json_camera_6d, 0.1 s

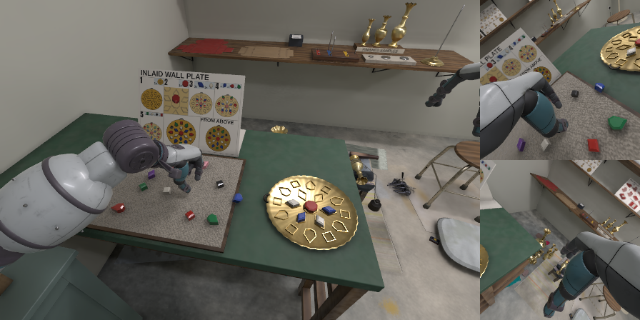R 552 -118 568, 0 74 67, -11 -67 74, 119, tips 21 -13 152, 30 130 154, 6 130 155. L -145 65 668, 2 72 70, -43 63 -64, 16, tips 22 -33 153, 23 -84 155, 9 -54 93. Base. Camera 1433, 0 -74 -67
{"right": {"position": [0.552, -0.118, 0.568], "rotation": [-0.994, 0.072, -0.082, -0.109, -0.668, 0.736], "gripper": 0.119, "thumb": [0.021, -0.013, 0.152], "index": [0.030, 0.130, 0.154], "middle": [0.006, 0.130, 0.155]}, "left": {"position": [-0.145, 0.065, 0.668], "rotation": [0.902, 0.288, -0.323, -0.432, 0.634, -0.641], "gripper": 0.016, "thumb": [0.022, -0.033, 0.153], "index": [0.023, -0.084, 0.155], "middle": [0.009, -0.054, 0.093]}, "base": [0.000, 0.000, 0.000]}

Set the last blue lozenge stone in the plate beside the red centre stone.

{"right": {"position": [0.552, -0.118, 0.568], "rotation": [-0.994, 0.073, -0.080, -0.109, -0.667, 0.737], "gripper": 0.119, "thumb": [0.021, -0.013, 0.152], "index": [0.030, 0.130, 0.154], "middle": [0.006, 0.130, 0.155]}, "left": {"position": [-0.202, 0.059, 0.674], "rotation": [0.919, 0.261, -0.294, -0.393, 0.647, -0.654], "gripper": 0.016, "thumb": [0.022, -0.032, 0.153], "index": [0.023, -0.084, 0.155], "middle": [0.009, -0.055, 0.092]}, "base": [0.000, 0.000, 0.000]}
